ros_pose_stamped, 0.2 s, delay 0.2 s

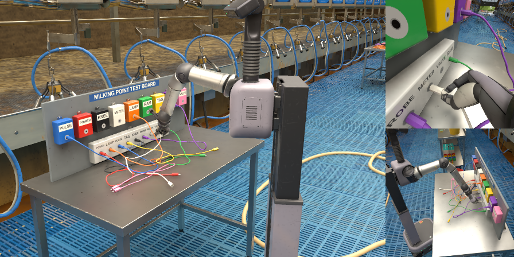R 519 -494 873, 63 -18 -76, -49 -85 -20, 0, tips 12 33 103, 14 41 104, 6 38 53, -8 36 48. Base. Camera 121 1473 1530, 10 -95 -30, -100 -10 0
pose: {position: {x: 0.5190, y: -0.4936, z: 0.8726}, orientation: {x: -0.895, y: 0.277, z: -0.350, w: 0.006}}
gripper: {position: 0.0000}
thumb: {thumb_x: 0.0116, thumb_y: 0.0328, thumb_z: 0.1031}
index: {index_x: 0.0144, index_y: 0.0409, index_z: 0.1040}
middle: {middle_x: 0.0057, middle_y: 0.0383, middle_z: 0.0529}
ring: {ring_x: -0.0082, ring_y: 0.0364, ring_z: 0.0476}
base: {forward: 0.0000, left: 0.0000, turn_left: 0.000}

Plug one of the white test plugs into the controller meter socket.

pose: {position: {x: 0.5215, y: -0.4957, z: 0.8715}, orientation: {x: -0.894, y: 0.274, z: -0.354, w: 0.007}}
gripper: {position: 0.0006}
thumb: {thumb_x: 0.0146, thumb_y: 0.0477, thumb_z: 0.0971}
index: {index_x: 0.0179, index_y: 0.0254, index_z: 0.0961}
middle: {middle_x: 0.0057, middle_y: 0.0383, middle_z: 0.0528}
ring: {ring_x: -0.0082, ring_y: 0.0356, ring_z: 0.0484}
base: {forward: 0.0003, left: -0.0001, turn_left: 0.000}
